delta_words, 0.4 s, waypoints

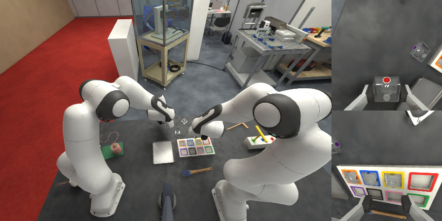R 248 838 458, -21 97 -11, 98 21 0, 49. L 0 848 584, 20 97 -14, 58 -23 -78, 39. Camera 1730, 0 76 65, 100 0 0

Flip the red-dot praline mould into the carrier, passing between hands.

R left 18 up 95 away 34 tipnear 7 cw 9 tipleft 24 open 21 L right 36 up 99 near 9 tipaway 2 tipright 26 close 38
